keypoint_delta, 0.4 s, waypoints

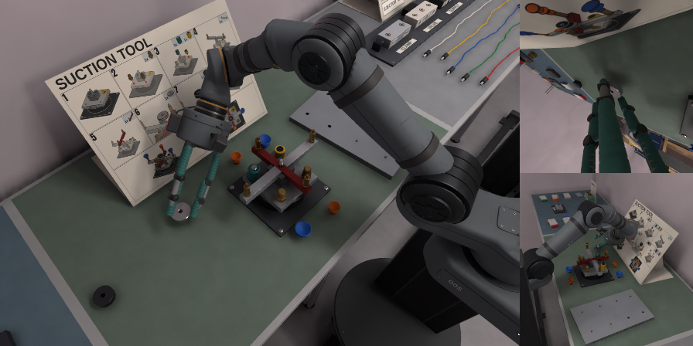R -165 626 355, -33 64 -69, 28 77 58, 49. Camera 675, 0 82 58, 100 0 0

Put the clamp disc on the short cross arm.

R534395509503530526484471481
